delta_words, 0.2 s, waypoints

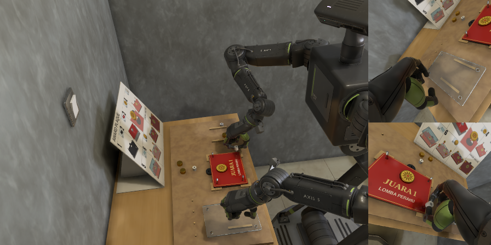R 106 942 1055, -1 100 0, -99 -1 13, 3, tips 18 34 106, 18 60 108, 7 45 63, -10 42 56, -22 42 51. L 71 885 681, 0 100 1, 93 0 -37, 17, tips 17 -24 107, 17 -69 107, 6 -44 74, -10 -40 66, -22 -39 59. Base. Camera 992, -7 59 80, 99 11 0

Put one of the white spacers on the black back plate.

R down 4 close 3t500503498i500495498m500500500r499500501l500500500 L right 0 open 1t500500500i500500500m500500500r500500500l500500500 B500500500
